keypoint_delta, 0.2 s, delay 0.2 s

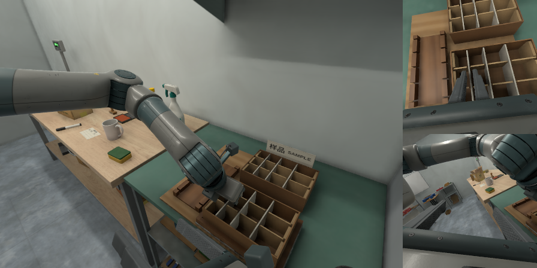R -100 343 221, -71 13 69, 62 56 54, 128. L 72 492 428, 33 86 39, 76 1 -64, 17. Camera 573, -2 51 86, 100 4 0

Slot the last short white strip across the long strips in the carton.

R500500500500500500500500500 L476414471547500460453500540
